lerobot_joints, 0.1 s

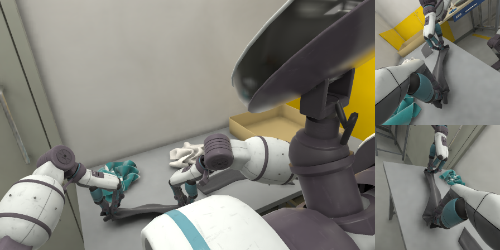R joints 76 36 -58 124 41 -80 35, 614 19 57, 0 1 -100, 80 61 0, 0, tips 22 49 154, 31 65 156, 5 60 153. L joints 75 46 -38 92 93 -87 -59, 718 252 60, 0 0 -100, 1 100 0, 0, tips 20 -48 154, 30 -63 155, 7 -63 154. Torso joints 405. Base. Camera -63 264 704, 83 -34 -44, -42 -91 -8
{"right_j1.pos": 76.3, "right_j2.pos": 35.5, "right_j3.pos": -58.4, "right_j4.pos": 124.2, "right_j5.pos": 41.0, "right_j6.pos": -79.7, "right_j7.pos": 34.7, "right_grip.pos": 0, "right_thumb_x.pos": 21.8, "right_thumb_y.pos": 48.7, "right_thumb_z.pos": 153.8, "right_index_x.pos": 30.9, "right_index_y.pos": 64.7, "right_index_z.pos": 155.6, "right_middle_x.pos": 5.1, "right_middle_y.pos": 60.5, "right_middle_z.pos": 153.0, "left_j1.pos": 75.2, "left_j2.pos": 46.4, "left_j3.pos": -38.3, "left_j4.pos": 92.0, "left_j5.pos": 93.0, "left_j6.pos": -86.5, "left_j7.pos": -59.3, "left_grip.pos": 0, "left_thumb_x.pos": 20.1, "left_thumb_y.pos": -48.4, "left_thumb_z.pos": 154.4, "left_index_x.pos": 30.2, "left_index_y.pos": -62.9, "left_index_z.pos": 155.0, "left_middle_x.pos": 6.6, "left_middle_y.pos": -62.6, "left_middle_z.pos": 154.0, "t1.pos": 405.4, "forward.pos": 0.0, "left.pos": 0.0, "turn_left.pos": 0.0}

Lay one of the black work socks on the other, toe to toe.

{"right_j1.pos": 77.8, "right_j2.pos": 38.9, "right_j3.pos": -55.3, "right_j4.pos": 126.5, "right_j5.pos": 45.8, "right_j6.pos": -80.8, "right_j7.pos": 33.6, "right_grip.pos": 0, "right_thumb_x.pos": 25.5, "right_thumb_y.pos": 84.0, "right_thumb_z.pos": 136.9, "right_index_x.pos": 28.0, "right_index_y.pos": 38.1, "right_index_z.pos": 143.3, "right_middle_x.pos": 6.9, "right_middle_y.pos": 52.1, "right_middle_z.pos": 148.4, "left_j1.pos": 78.2, "left_j2.pos": 44.9, "left_j3.pos": -38.4, "left_j4.pos": 92.9, "left_j5.pos": 93.0, "left_j6.pos": -88.4, "left_j7.pos": -55.8, "left_grip.pos": 0, "left_thumb_x.pos": 25.7, "left_thumb_y.pos": -87.2, "left_thumb_z.pos": 136.9, "left_index_x.pos": 28.1, "left_index_y.pos": -37.3, "left_index_z.pos": 143.4, "left_middle_x.pos": 7.0, "left_middle_y.pos": -54.3, "left_middle_z.pos": 149.6, "t1.pos": 405.6, "forward.pos": 0.0, "left.pos": 0.0, "turn_left.pos": 0.0}
